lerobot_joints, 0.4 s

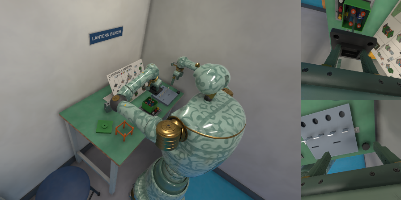R joints 79 59 -72 81 117 -111 41, 525 -422 145, 0 0 -100, 27 -96 0, 106. L joints 84 13 -69 99 105 -98 36, 464 -77 243, 12 -45 -89, 97 25 1, 49. Torso joints 323. Base. Camera -92 611 923, 46 -57 -67, -63 -75 20
{"right_j1.pos": 79.3, "right_j2.pos": 59.2, "right_j3.pos": -71.8, "right_j4.pos": 81.0, "right_j5.pos": 116.6, "right_j6.pos": -110.6, "right_j7.pos": 40.7, "right_grip.pos": 96, "left_j1.pos": 83.9, "left_j2.pos": 12.7, "left_j3.pos": -69.3, "left_j4.pos": 99.0, "left_j5.pos": 105.4, "left_j6.pos": -98.1, "left_j7.pos": 36.2, "left_grip.pos": 44, "t1.pos": 323.2, "forward.pos": 0.0, "left.pos": 0.0, "turn_left.pos": 0.0}

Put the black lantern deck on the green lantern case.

{"right_j1.pos": 79.3, "right_j2.pos": 59.2, "right_j3.pos": -71.8, "right_j4.pos": 81.0, "right_j5.pos": 116.6, "right_j6.pos": -110.6, "right_j7.pos": 40.7, "right_grip.pos": 96, "left_j1.pos": 81.0, "left_j2.pos": 13.2, "left_j3.pos": -69.7, "left_j4.pos": 99.4, "left_j5.pos": 102.3, "left_j6.pos": -96.1, "left_j7.pos": 35.1, "left_grip.pos": 39, "t1.pos": 323.2, "forward.pos": 0.0, "left.pos": -0.1, "turn_left.pos": 0.0}
